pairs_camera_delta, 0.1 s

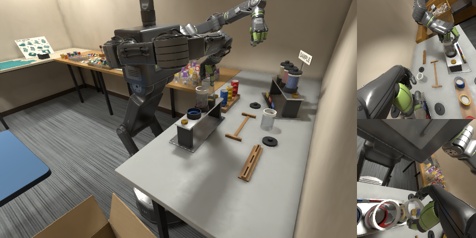R 145 -185 897, 17 81 56, -39 -47 79, 52, tips 15 12 124, 24 78 125, 6 79 125, -10 42 56, -22 42 51. L 396 -382 970, 6 85 52, 14 -52 84, 9, tips 17 -30 106, 18 -64 108, 6 -43 74, -10 -40 66, -21 -39 60. Base. Camera 573, -6 -85 -53

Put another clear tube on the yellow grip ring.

R: position x=-4 y=+1 z=-1 rotation rx=+0.0 ry=-0.1 rz=+0.0 grip=-15 thumb thumb_x=+1 thumb_y=+23 thumb_z=-4 index index_x=-1 index_y=-12 index_z=-2 middle middle_x=-1 middle_y=-12 middle_z=-3 ring ring_x=+0 ring_y=+0 ring_z=+0 little little_x=+1 little_y=+0 little_z=+0 | L: position x=+0 y=+0 z=+0 grip=+1 thumb thumb_x=+0 thumb_y=+0 thumb_z=+0 index index_x=+0 index_y=-1 index_z=+0 middle middle_x=+0 middle_y=+0 middle_z=-1 ring ring_x=+0 ring_y=+0 ring_z=+0 little little_x=+0 little_y=+0 little_z=+0 | base forward=+0 left=+0 turn_left=+0.0
